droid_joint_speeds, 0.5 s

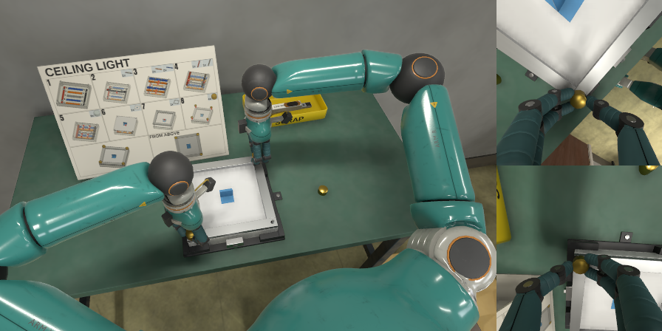R joints 142 56 -97 95 -67 81 72, 528 -84 72, 0 -1 -100, -99 12 0, 14, tips 0 -16 145, 12 15 146, -12 15 146. L joints 130 75 -76 131 -71 88 -73, 385 142 72, 0 -1 -100, -93 -36 0, 15, tips 0 17 145, 12 -15 146, -12 -14 146. Torso joints 311. Base. Camera 65 158 738, 53 -25 -81, -41 -91 1

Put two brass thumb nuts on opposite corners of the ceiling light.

[0.17, -0.01, -0.25, 0.02, 0.12, -0.16, 2.02, 1.00, 0.000, 0.000, 0.000, 0.000, 0.000, 0.000, 0.000, 0.000, 0.000, -0.15, -0.02, 0.18, -0.01, -0.03, 0.09, -2.05, 1.00, 0.000, 0.000, 0.000, 0.000, 0.000, 0.000, 0.000, 0.000, 0.000, 0.001, 0.000, 0.000, 0.000]
